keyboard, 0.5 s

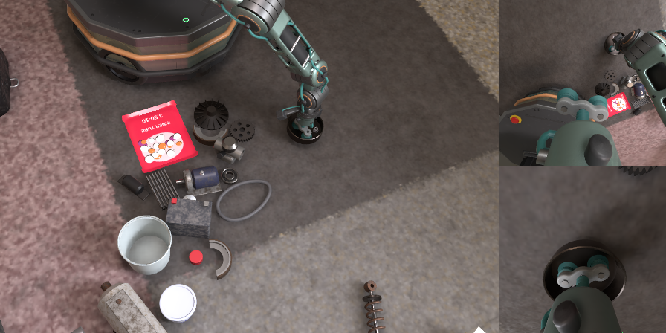R 253 1292 856, 1 100 1, -57 0 82, 0. L 182 905 1042, 0 100 0, -36 0 -93, 40. Camera 1329, 6 87 49, 100 -7 0

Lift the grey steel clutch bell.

R> r12
